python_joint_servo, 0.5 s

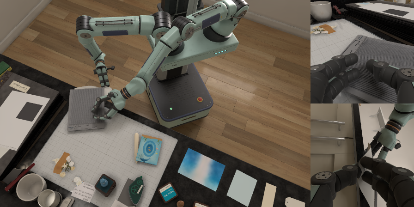R joints 107 64 -7 103 -47 -148 50, 145 -603 860, 98 -4 21, -21 1 98, 0, tips 0 -8 178, 15 5 177, -15 10 180. L joints -75 94 -21 50 121 25 -33, 348 -691 940, 11 -91 -40, -99 -15 6, 12, tips 0 18 177, 15 -17 178, -15 -15 178. Torso joints 534. Camera 962 -616 2149, -42 18 -89, 34 94 3
right.servo_j([1.861, 1.123, -0.119, 1.792, -0.828, -2.580, 0.879])
right.gripper.move(0.000)
right.move_thumb(0.000, -0.008, 0.178)
right.move_index(0.015, 0.005, 0.177)
right.move_middle(-0.015, 0.010, 0.180)
left.servo_j([-1.318, 1.640, -0.359, 0.875, 2.120, 0.431, -0.572])
left.gripper.move(0.012)
left.move_thumb(0.000, 0.018, 0.177)
left.move_index(0.015, -0.017, 0.178)
left.move_middle(-0.015, -0.015, 0.178)
torso.move(0.534)

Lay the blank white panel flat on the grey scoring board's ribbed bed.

right.servo_j([1.889, 1.175, -0.052, 1.735, -0.828, -2.595, 0.913])
right.move_thumb(0.000, 0.008, 0.170)
right.move_index(0.015, -0.005, 0.173)
right.move_middle(-0.015, -0.005, 0.173)
left.servo_j([-1.312, 1.656, -0.354, 0.860, 2.109, 0.423, -0.562])
left.gripper.move(0.017)
left.move_index(0.015, -0.016, 0.178)
left.move_middle(-0.015, -0.026, 0.182)
